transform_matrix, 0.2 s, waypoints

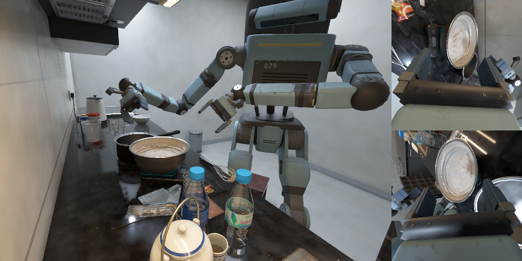R 427 -625 244, 53 56 -63, 7 -78 -63, 94. L 416 -298 242, 54 -58 -61, 4 -70 71, 94. Camera 1119 -183 397, -94 -23 -27, -25 97 4
right matrix: 0.844 0.071 0.532 0.427 -0.288 -0.777 0.560 -0.625 0.453 -0.626 -0.635 0.244; gripper: 0.094
left matrix: 0.842 0.041 0.537 0.416 0.407 -0.702 -0.585 -0.298 0.353 0.711 -0.608 0.242; gripper: 0.094

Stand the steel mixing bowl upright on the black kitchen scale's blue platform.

done
